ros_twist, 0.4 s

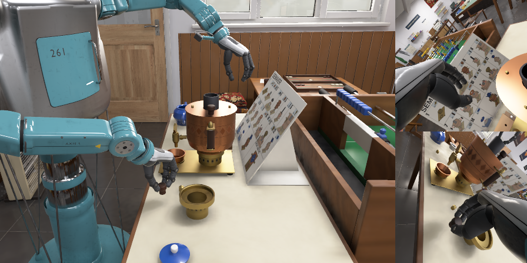R 455 -64 70, 1 6 -100, 30 95 7, 17, tips 16 30 124, 24 62 125, 6 61 125. L 534 336 284, 8 0 -100, -100 1 -8, 28, tips 16 -25 124, 24 -68 125, 6 -68 126. Base. Camera 842 -663 529, -39 83 -40, 91 42 -1

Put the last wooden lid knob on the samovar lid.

right_twist: {linear: {x: -0.022, y: 0.006, z: 0.032}, angular: {x: 0.00, y: 0.00, z: 0.13}}
right_gripper: {position: 0.001}
right_thumb: {thumb_x: -0.002, thumb_y: -0.004, thumb_z: 0.000}
right_index: {index_x: 0.000, index_y: 0.000, index_z: 0.000}
right_middle: {middle_x: 0.000, middle_y: 0.001, middle_z: 0.002}
left_twist: {linear: {x: 0.000, y: 0.000, z: 0.000}, angular: {x: 0.00, y: 0.00, z: 0.00}}
left_gripper: {position: 0.027}
left_thumb: {thumb_x: 0.000, thumb_y: 0.000, thumb_z: 0.000}
left_index: {index_x: 0.000, index_y: 0.000, index_z: 0.000}
left_middle: {middle_x: 0.000, middle_y: 0.000, middle_z: 0.000}
cmd_vel: {linear: {x: 0.000, y: 0.000}, angular: {z: 0.000}}
